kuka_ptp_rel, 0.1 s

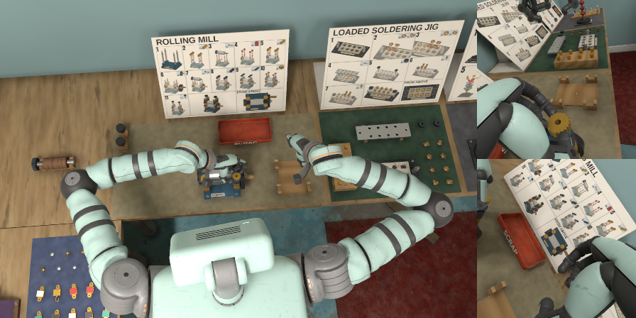R joints 51 83 -28 139 97 -88 75, 413 -219 210, -1 0 -100, 93 36 -1, 23, tips 13 15 90, 13 64 92, 5 37 62. L joints 75 46 -68 116 97 -52 50, 375 -47 138, -41 -28 -87, -57 82 0, 12, tips 15 -22 91, 14 -57 91, 6 -36 62. Torso joints 225. Base. Camera 19 -16 1364, 32 -3 -95, -8 -100 1

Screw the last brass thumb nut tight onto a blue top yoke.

R: GRIP(22.7)
L: PTP_REL {A1 0.20, A2 -1.00, A3 0.42, A4 -2.39, A5 5.39, A6 -2.00, A7 -6.30}
L: GRIP(0.0)
L: SET_thumb({thumb_x -0.4, thumb_y -2.3, thumb_z -2.2})
L: SET_index({index_x 0.9, index_y 5.3, index_z -1.9})
